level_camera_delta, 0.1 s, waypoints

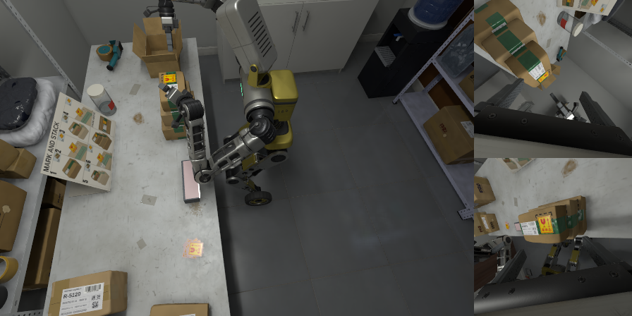R -283 752 976, 1 86 -51, -19 50 84, 110. L -238 755 685, -52 46 72, -60 -80 8, 110. Base. Camera 1138, 3 88 47, 100 -3 0

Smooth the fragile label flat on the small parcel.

done
